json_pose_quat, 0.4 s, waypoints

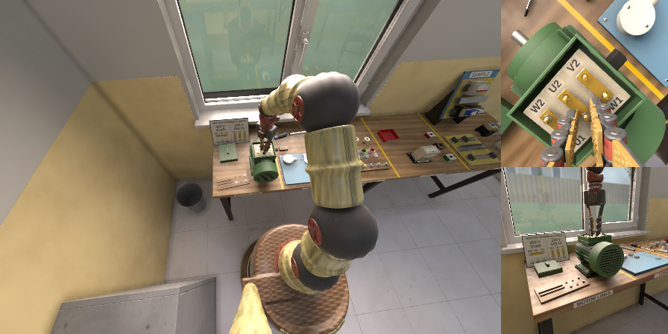R 601 46 205, -1 0 -100, -71 -70 1, 14. Camera 46 185 950, 51 -6 -86, -11 -99 0
{"arm": {"position": [0.601, 0.046, 0.205], "rotation": [0.003, 0.923, -0.385, -0.006], "gripper": 0.014}}

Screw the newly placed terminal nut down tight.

{"arm": {"position": [0.602, 0.046, 0.204], "rotation": [0.001, 0.925, -0.380, -0.006], "gripper": 0.000}}
